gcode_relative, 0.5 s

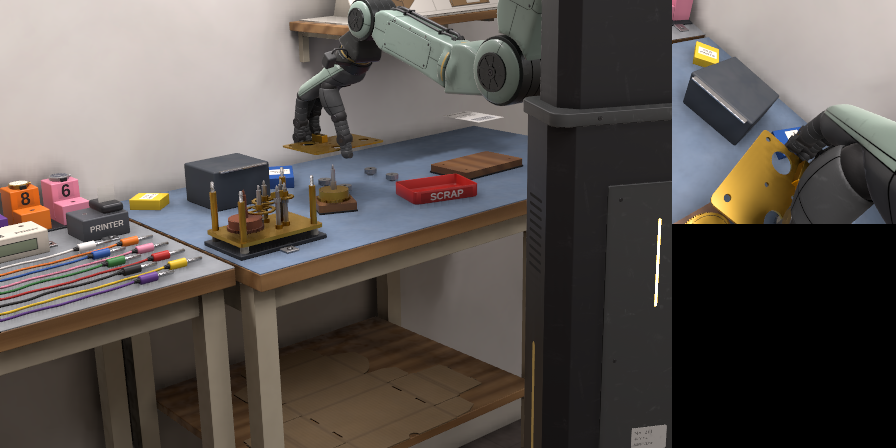R 577 290 104, 0 -1 -100, 83 56 -1, 101, tips 19 -4 150, 27 120 151, 5 113 150, -16 114 146. Base. Camera -1268 537 510, 95 -14 -29, -15 -99 -4

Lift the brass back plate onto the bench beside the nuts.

G91 G1 X70.7 Y-44.3 Z-44.2 A-0.2 B-0.2 C0.1 S86.7
M100 (index) 1.0 -0.3 0.2
